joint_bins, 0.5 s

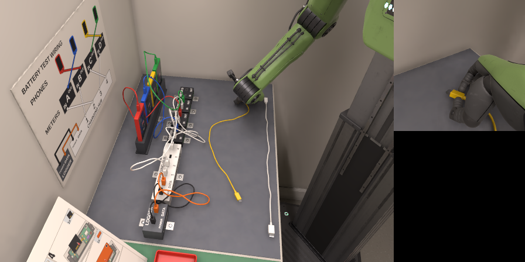R joints -31 25 82 -86 -165, 54 -453 0, 8 -49 -87, -100 -4 -7, 5, tips 18 31 106, 18 58 108, 6 43 67, -10 41 59. Torso joints 925. Base. Camera 692 256 824, -36 -59 -73, -85 52 0

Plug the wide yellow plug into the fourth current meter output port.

144 125 109 112 121 6 128 128 128 128 128 128 128 128 128 128 128 128 128 128 128 128
